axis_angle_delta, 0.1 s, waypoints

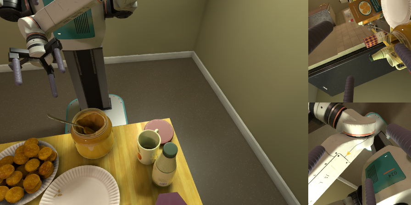R 346 -86 412, 0 0 -100, 0 -100 0, 116. L 592 -51 254, 96 19 -20, -22 8 -97, 116. Camera 1071 124 649, -64 23 -73, 25 97 8

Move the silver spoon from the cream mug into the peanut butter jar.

done
